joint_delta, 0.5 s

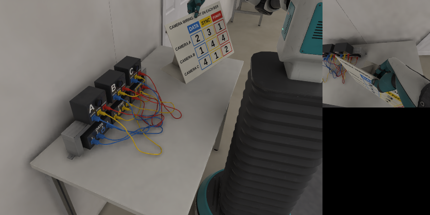R joints 22 68 111 91 -90 68, 451 -350 342, -18 72 -67, 80 -29 -53, 0, tips 16 39 123, 20 52 124, 4 50 124, -12 48 121, -27 49 108. Torso joints 452. Base. Camera 285 891 722, 21 -76 -62, -96 -27 1

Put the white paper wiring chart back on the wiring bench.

R432436491511540411500t504536480i499485493m501486492r500497499l500501500 B500500500
